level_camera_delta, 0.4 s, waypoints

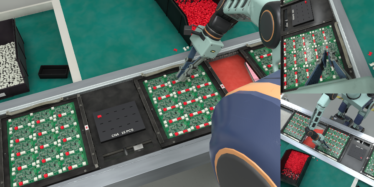R 103 833 740, -48 86 -16, -31 0 95, 8. Base. Camera 898, -4 78 62, 100 6 0

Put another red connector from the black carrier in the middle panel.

R501505501500500500498
